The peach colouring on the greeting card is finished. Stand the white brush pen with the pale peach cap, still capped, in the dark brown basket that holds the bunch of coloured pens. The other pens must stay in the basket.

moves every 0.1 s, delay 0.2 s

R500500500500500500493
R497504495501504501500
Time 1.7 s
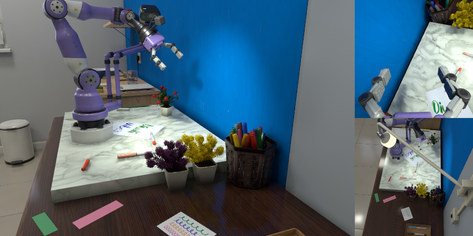C517 R495520478567571478440535428082

R492510488504509503486
R484517478508517506500
R475523468512526508483
R469527462515532509500
R466527460518535509500
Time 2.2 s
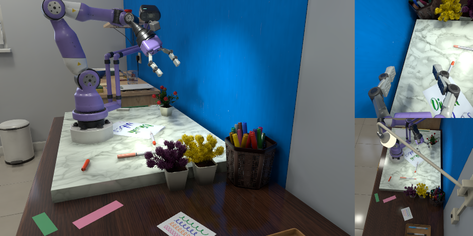C517 R489527469555579472422536449062

R465525461519535508493
R467522465519533506500
R470520468519532504493
R473520470518531502500
R474520472518529501500
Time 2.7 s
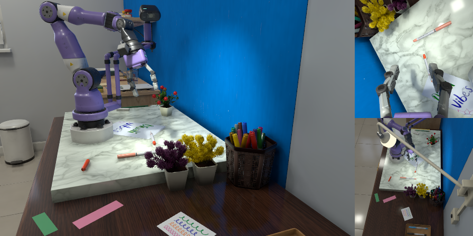C517 R472541448526594478406530519048

R474521473518530499493
R474524472519532497500
R476528473520533496500
R479530476519533495500
R484529480516529494500
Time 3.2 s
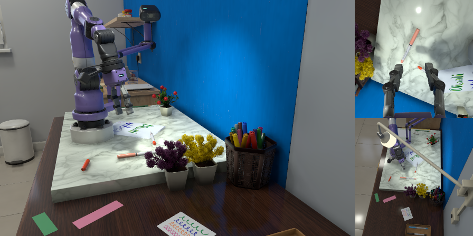C517 R458554433522597502436513576041

R490524486511522495500
R495518492507514496500
R498509496503507498500
hold
R500500500499500501500
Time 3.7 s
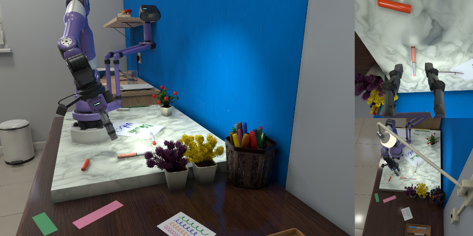C517 R453565426533594512467499595041

hold
hold
R501508500500500500491
R503518501
R504527502
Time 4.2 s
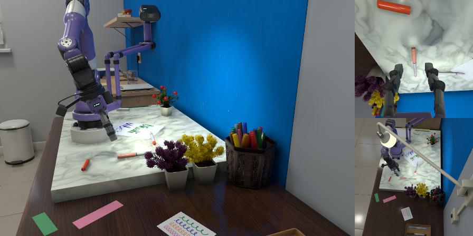C517 R453566426532594511467500595041

R505532502
R504527501
R503518501
R501509501
R500502500
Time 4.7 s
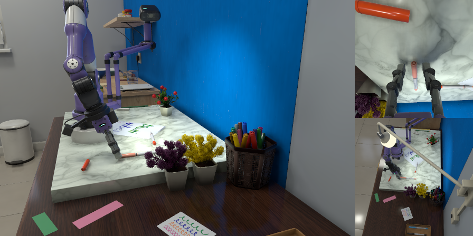C517 R456580427532594512467499595032

hold
R500500500500500500468
hold
hold
hold
hold
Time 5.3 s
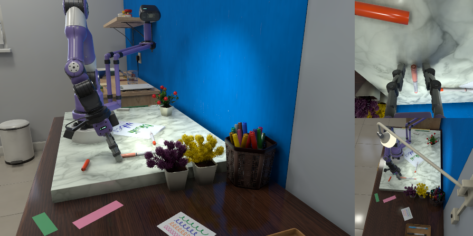C517 R456581427532594511467500595027

hold
hold
hold
R503491499496496501500
R507481499491490501500
R513472498485484502500
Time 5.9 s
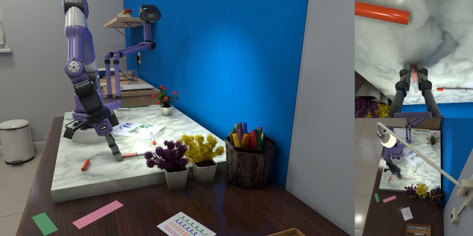C517 R456580427532594510465502594010

R518464497481478502500
R524457496477474502500
R529453495474471502500
R532453495473470503500
R534454495472470503500
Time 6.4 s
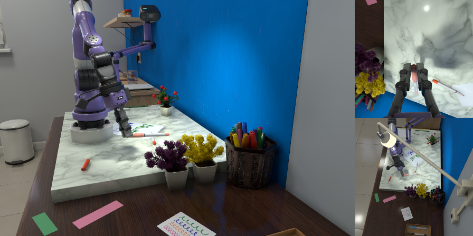C517 R465562426529595489434528570010

R537454495472470502500
R539454495471471501500
R541455495470472501500
R543456495470472501500
R546458495470474501500
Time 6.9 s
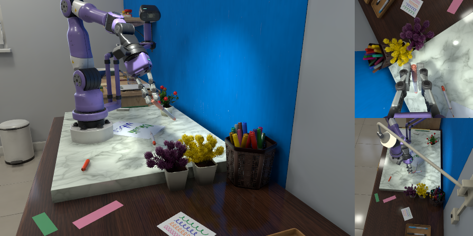C517 R485536424540582459411546504010

R549461495470476500500
R553466496471478499500
R556472497472480498500
R558483498474483498500
R558492499477486498500
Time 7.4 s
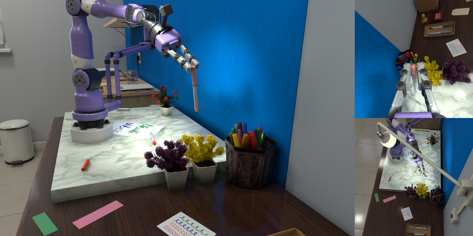C517 R512516422562555444423530444010

R553501500482489498500
R545507500487492498500
R534508500491494498500
R523507501495496499500
R511505501498498499500
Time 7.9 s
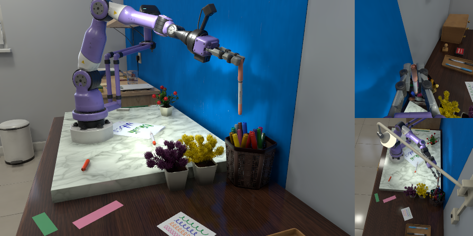C517 R539515422575533443438509422010

hold
hold
hold
R502505501499500501500
R504511503497500502500
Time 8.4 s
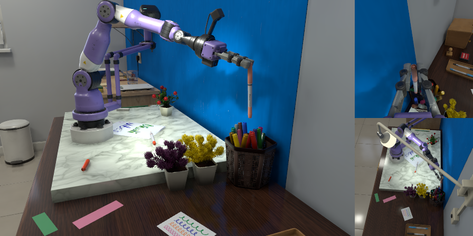C517 R543516422577531444440507420010

R507517507495501504500
R509522509494501505500
R507529506496500504500
R504535502
R501538499
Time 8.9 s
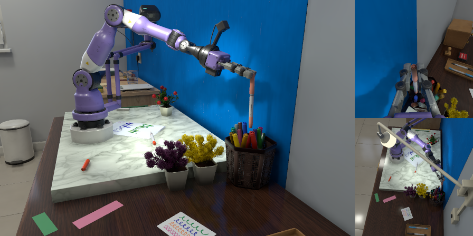C517 R547525425575531441439498421010

R500538498
R500537498500500501500
R501535499
R500529499
R500522499
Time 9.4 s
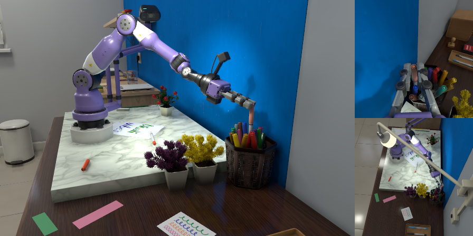C517 R548547425575531441439497421010

R500516499
R500512499
R500506500
hold
hold
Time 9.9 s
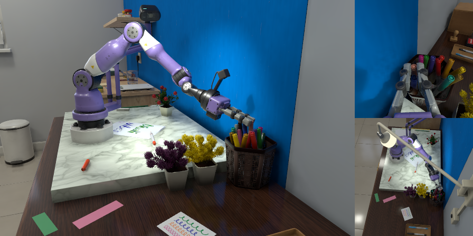C517 R548555424575531441439497421010

R500501500
R500501500500500500510
hold
hold
hold
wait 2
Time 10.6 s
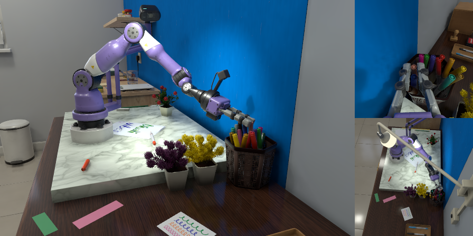C517 R547556424575532441439496421020

R500498500
R499493500
R498486501
R496477502500500500503
R493470503500500500529
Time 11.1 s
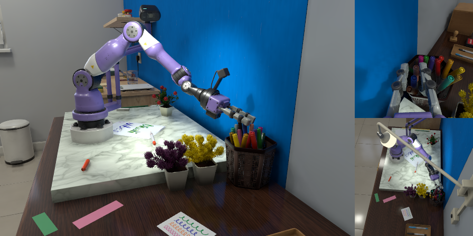C517 R547553424575532441439496421020

R488465505
R483464506499500500540
R481467506
R482472505
R486479504
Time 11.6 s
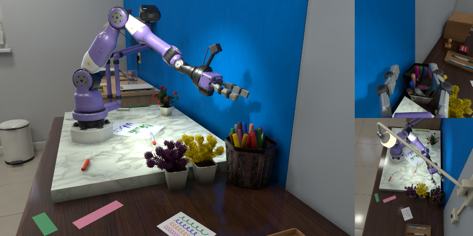C517 R541536427575531442440496420060

R491487503
R496494502
hold
R500500500
hold
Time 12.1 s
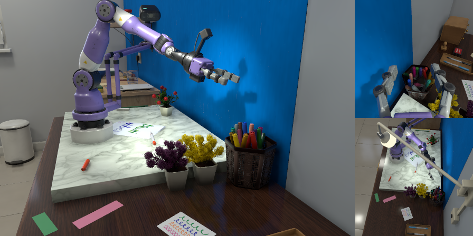C517 R535528429575531441439496421060

hold
hold
hold
hold
hold
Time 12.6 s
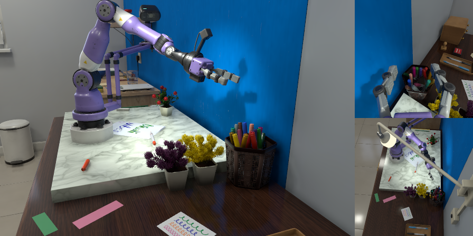C517 R535528429575531441439496421060

hold
hold
hold
hold
hold
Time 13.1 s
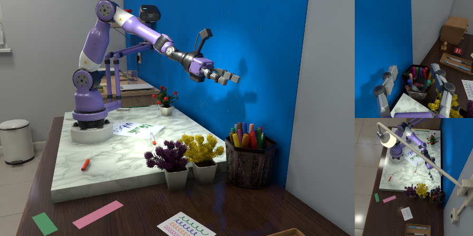C517 R535528429575531441439496421060

done
